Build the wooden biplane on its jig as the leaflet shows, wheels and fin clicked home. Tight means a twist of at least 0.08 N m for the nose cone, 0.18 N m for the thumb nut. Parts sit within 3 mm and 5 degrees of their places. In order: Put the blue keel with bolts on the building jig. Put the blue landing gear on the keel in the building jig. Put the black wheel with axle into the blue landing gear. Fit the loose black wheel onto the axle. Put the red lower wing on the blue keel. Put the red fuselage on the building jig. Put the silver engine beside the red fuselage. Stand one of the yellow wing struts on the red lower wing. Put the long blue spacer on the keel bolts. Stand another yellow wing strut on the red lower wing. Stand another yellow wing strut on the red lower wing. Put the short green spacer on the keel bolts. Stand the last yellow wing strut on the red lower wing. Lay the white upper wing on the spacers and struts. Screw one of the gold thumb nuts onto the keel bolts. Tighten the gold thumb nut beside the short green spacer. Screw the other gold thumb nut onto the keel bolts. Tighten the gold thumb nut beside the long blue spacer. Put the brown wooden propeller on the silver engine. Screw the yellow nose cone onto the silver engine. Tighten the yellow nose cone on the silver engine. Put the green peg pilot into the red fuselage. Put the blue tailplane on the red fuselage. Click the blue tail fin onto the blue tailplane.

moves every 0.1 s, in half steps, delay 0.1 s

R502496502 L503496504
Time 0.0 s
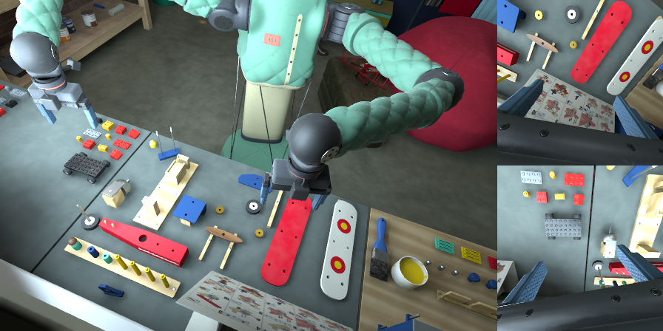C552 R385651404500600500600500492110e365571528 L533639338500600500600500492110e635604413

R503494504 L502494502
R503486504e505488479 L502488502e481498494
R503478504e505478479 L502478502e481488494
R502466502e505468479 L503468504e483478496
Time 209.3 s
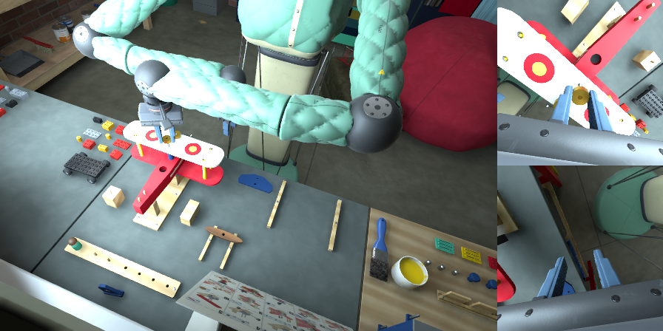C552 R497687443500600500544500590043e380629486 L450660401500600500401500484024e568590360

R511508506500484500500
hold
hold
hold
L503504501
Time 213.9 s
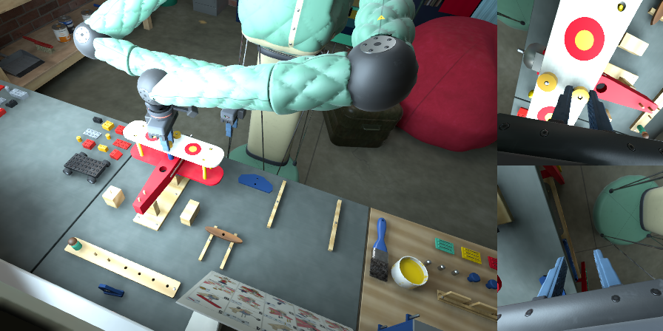C552 R498688444500600500535500594043e381629484 L450666401500600500480500402024e558561358

hold
L503500501500490500511
L503500501500474500500e498508501
L503500501500438500500
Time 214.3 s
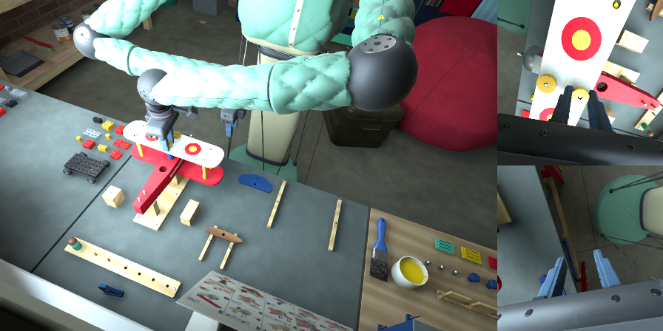C552 R498688444500600500535500594043e381629484 L450666401500600500479500402024e558561358

L503500501500404500500
L503496501500388500500
L503496503500386500500
L503496503500384500500e504522500
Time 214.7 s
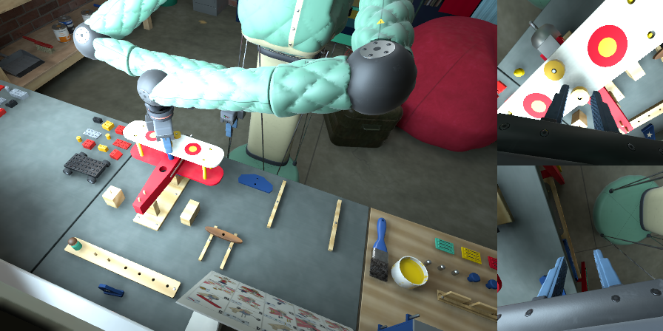C552 R498688444500600500535500594043e381629484 L450666401500600500525500403035e559563358

L503496503500384500500
L503496501498386501500
L503498501500386500500
L503498501500384500500e503524501
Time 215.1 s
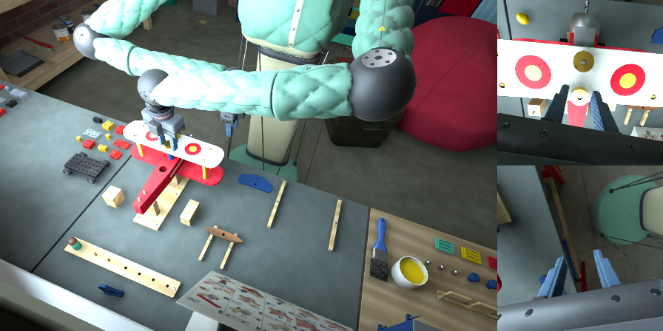C552 R498688444500600500535500594043e381629484 L450666401500600500588500452035e560567358

L503498501500384500500
L501496502500388500500
L503496501500388500500
L503498503500386500500
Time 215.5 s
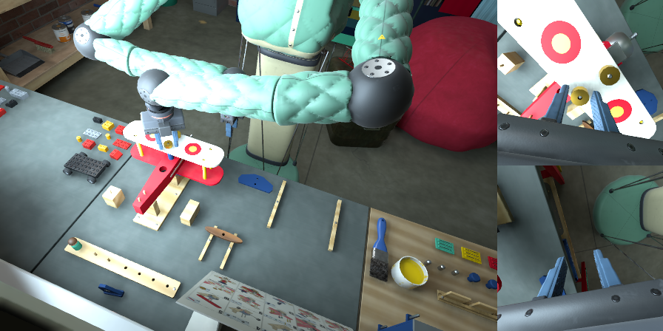C552 R498688444500600500535500594043e381629484 L450666401500600500592500540035e562571358

L503498501498386501500
L503498501498384501500e503526503
L503498503500386500500
L503496501500388500500
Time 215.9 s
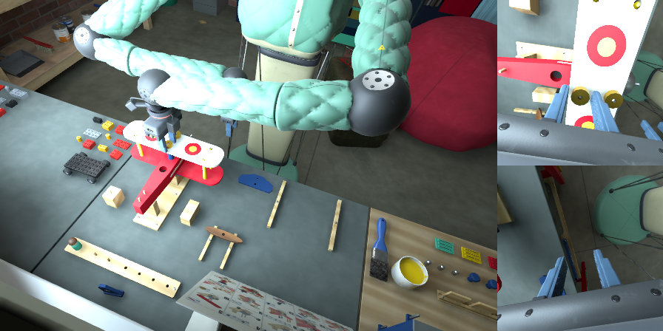C552 R498688444500600500535500594043e381629484 L450666401500600500534500594035e564576358

L503496501500386500500
L503498501500386500500
L502498504500384500500
L501498502500384500500e501530506
